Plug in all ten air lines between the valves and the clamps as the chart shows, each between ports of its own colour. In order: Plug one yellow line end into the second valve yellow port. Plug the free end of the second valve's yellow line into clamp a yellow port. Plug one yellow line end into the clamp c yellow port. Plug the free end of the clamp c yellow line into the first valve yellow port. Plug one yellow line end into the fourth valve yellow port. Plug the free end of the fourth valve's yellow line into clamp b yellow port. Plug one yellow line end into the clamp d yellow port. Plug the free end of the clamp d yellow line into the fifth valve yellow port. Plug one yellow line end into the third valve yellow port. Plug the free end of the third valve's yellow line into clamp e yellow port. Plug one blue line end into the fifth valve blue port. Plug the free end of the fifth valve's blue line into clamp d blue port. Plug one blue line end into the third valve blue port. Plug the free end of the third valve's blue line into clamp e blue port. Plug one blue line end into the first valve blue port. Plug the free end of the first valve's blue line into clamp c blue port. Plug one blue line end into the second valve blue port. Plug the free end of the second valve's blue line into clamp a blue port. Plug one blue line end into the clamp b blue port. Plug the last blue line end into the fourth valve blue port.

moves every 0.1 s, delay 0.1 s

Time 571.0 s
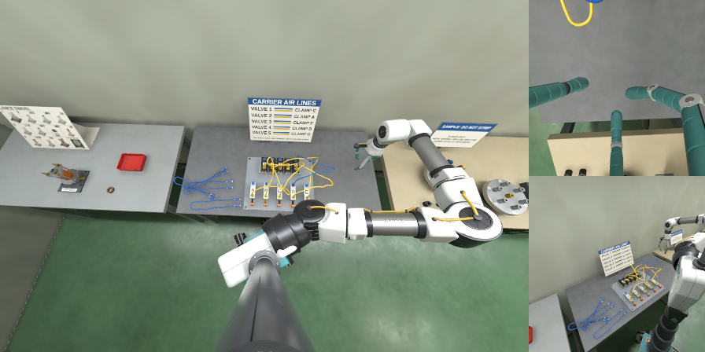C568 R622712358509599506554490584045t500453699i517510700m482510699e625619267 E472569

R465514510501499508500
R454518513501499511500e505513520
R443521514500498514500e505514525
R431523514499498517500
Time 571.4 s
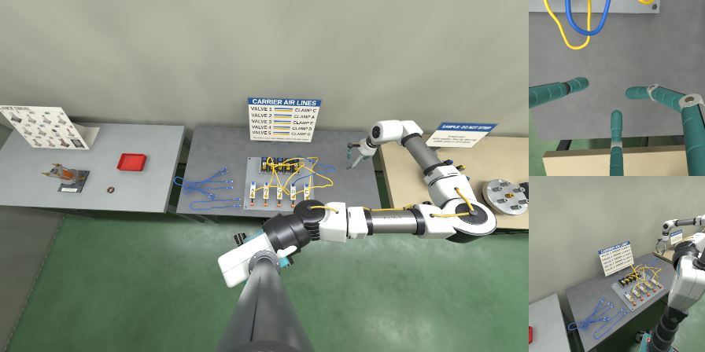C568 R612717361501600506554494584045t500453699i517510700m482510699e627622271 E472569

R421523514499499520500
R411521513498500522500
R401518511497503525500
R392512510495506527500
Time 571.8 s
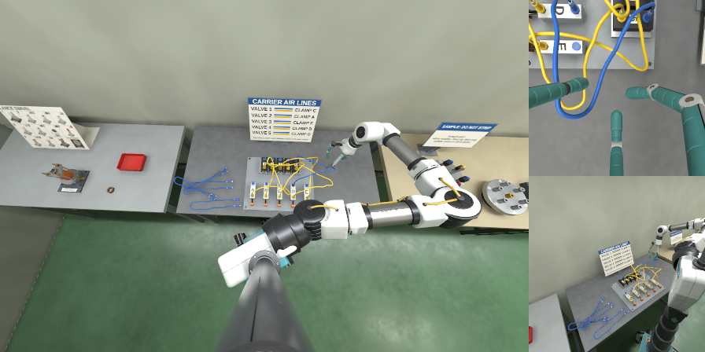C568 R580726366475597504552510585045t500453699i517510700m482510699e628631285 E472569

R385505511492512529500
R381496511488517531500
R378487512482523533500
R377479511476527533500
